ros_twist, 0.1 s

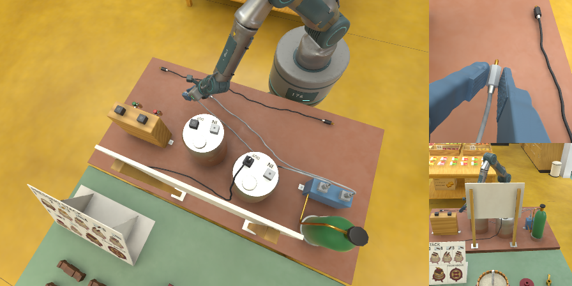R 306 -543 89, -19 -67 -72, -90 41 -14, 18. Base. Camera 826 -217 980, -31 -15 -94, -22 97 -9

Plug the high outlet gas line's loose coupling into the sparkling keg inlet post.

twist: {linear: {x: 0.095, y: 0.127, z: 0.156}, angular: {x: 0.18, y: -0.65, z: -0.05}}
gripper: {position: 0.000}
cmd_vel: {linear: {x: 0.000, y: 0.000}, angular: {z: 0.00}}
